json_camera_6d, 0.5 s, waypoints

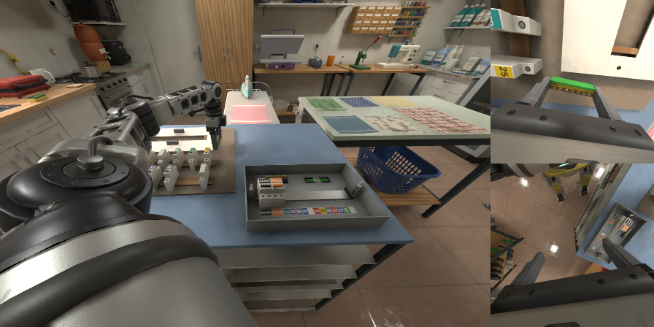R 206 -40 23, 0 78 63, -67 -47 58, 110. L -121 -98 712, 0 77 63, 7 -63 77, 79. Base. Head 48 39. Camera 426, 0 -78 -63
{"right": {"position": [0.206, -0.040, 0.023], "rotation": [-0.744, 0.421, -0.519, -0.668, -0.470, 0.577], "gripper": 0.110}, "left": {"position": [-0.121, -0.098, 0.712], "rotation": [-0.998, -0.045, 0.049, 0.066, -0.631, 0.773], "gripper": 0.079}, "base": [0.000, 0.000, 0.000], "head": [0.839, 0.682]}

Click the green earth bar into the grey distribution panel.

{"right": {"position": [0.206, -0.040, 0.022], "rotation": [-0.744, 0.421, -0.519, -0.668, -0.470, 0.576], "gripper": 0.110}, "left": {"position": [-0.079, -0.142, 0.647], "rotation": [-0.972, -0.149, 0.182, 0.235, -0.613, 0.754], "gripper": 0.069}, "base": [0.000, 0.000, 0.000], "head": [0.839, 0.680]}
